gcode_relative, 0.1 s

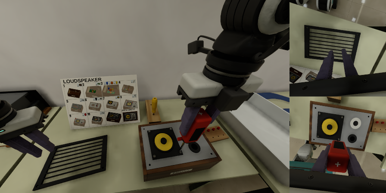R 280 -179 1061, 0 1 -100, -4 -100 -1, 42. L 360 299 951, 0 0 -100, -33 95 0, 24. Base. Camera 154 -17 1307, 76 -15 -63, -19 -98 0

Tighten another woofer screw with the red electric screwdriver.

T1 G91 G1 X0.4 Y11.5 Z2.3 A0.0 B0.0 C0.0 S31.7
